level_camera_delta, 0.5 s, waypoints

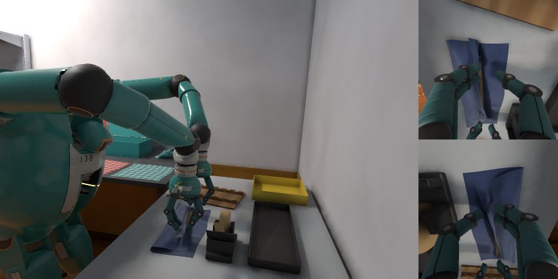R -56 365 713, -1 100 1, -98 -1 19, 17, tips 0 -17 145, 12 17 147, -12 17 147. L -25 365 886, 1 100 0, 98 0 -18, 26, tips 0 22 145, 12 -21 146, -12 -21 146. Base. Camera 420, 1 17 99, 100 -5 0

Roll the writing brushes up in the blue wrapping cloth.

R503500505501494508501t500500500i500500500m500500500 L493499517500498499501t500500500i500500500m500500500 B500500500
